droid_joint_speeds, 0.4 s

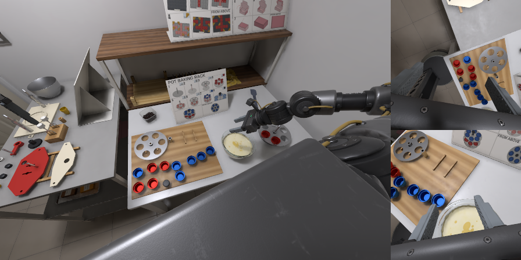R joints 29 91 -61 130 -22 -14 76, 400 -388 977, 52 39 -76, 60 -80 -1, 63. L joints 146 35 -132 115 -68 37 -154, 460 300 1242, 0 0 -100, 72 -69 0, 110. Torso joints 825. Base. Head -26 54. Camera 115 -32 1511, 53 -25 -81, -43 -90 0

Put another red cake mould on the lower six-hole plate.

[0.41, -0.74, 0.13, 0.13, -0.94, -0.40, 0.28, 0.43, 0.00, 0.00, 0.00, 0.00, 0.00, 0.00, 0.00, 0.00, 0.001, 0.000, 0.000, 0.000, 0.00, 0.00]
